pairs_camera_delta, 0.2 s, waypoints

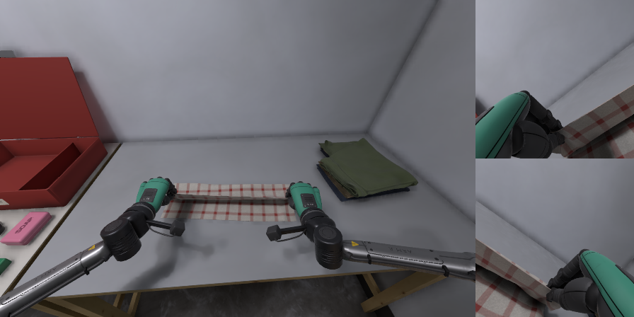R 166 124 562, 1 27 96, 2 -96 27, 0, tips 14 45 125, 22 52 126, 4 49 127, -13 46 122, -28 49 109. L -211 111 568, 1 27 96, -2 96 -26, 0, tips 16 -42 124, 22 -51 126, 4 -44 124, -12 -47 122, -28 -49 109. Base. Head 0 30. Camera 510, 0 -77 -64

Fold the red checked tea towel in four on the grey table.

R: position x=+0 y=+14 z=-1 rotation rx=+2.3 ry=+0.4 rz=-0.4 thumb thumb_x=+7 thumb_y=+44 thumb_z=-27 index index_x=-3 index_y=-28 index_z=-14 middle middle_x=+1 middle_y=-15 middle_z=-9 ring ring_x=+0 ring_y=+0 ring_z=+0 little little_x=+0 little_y=+0 little_z=+0 | L: position x=+0 y=+15 z=+0 rotation rx=+2.8 ry=+0.1 rz=-0.3 thumb thumb_x=+5 thumb_y=-42 thumb_z=-26 index index_x=-4 index_y=+27 index_z=-14 middle middle_x=+2 middle_y=+10 middle_z=-6 little little_x=+0 little_y=-1 little_z=+0 | base forward=+0 left=+0 turn_left=+0.0 | head pan=-0.1 tilt=-0.2
